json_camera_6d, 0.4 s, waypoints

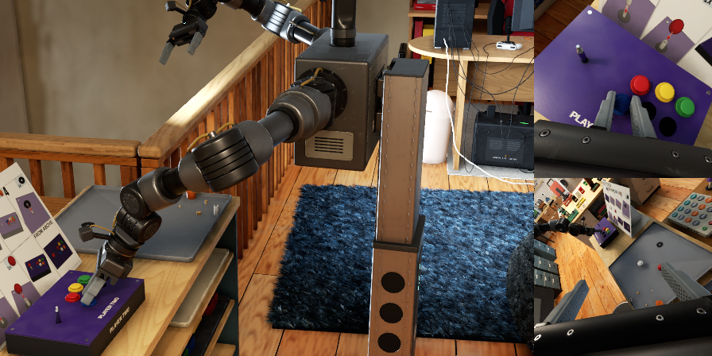R -261 -358 2308, -30 80 -52, -75 14 65, 110. L -388 254 1720, -57 80 22, -14 -35 93, 23. Camera 1784, 0 -93 -36
{"right": {"position": [-0.261, -0.358, 2.308], "rotation": [-0.592, -0.578, -0.562, -0.750, 0.138, 0.647], "gripper": 0.110}, "left": {"position": [-0.388, 0.254, 1.720], "rotation": [-0.813, -0.493, -0.309, -0.138, -0.352, 0.926], "gripper": 0.023}}

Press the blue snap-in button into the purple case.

{"right": {"position": [-0.260, -0.359, 2.308], "rotation": [-0.591, -0.579, -0.562, -0.750, 0.138, 0.646], "gripper": 0.110}, "left": {"position": [-0.388, 0.250, 1.719], "rotation": [-0.810, -0.497, -0.311, -0.139, -0.353, 0.925], "gripper": 0.038}}
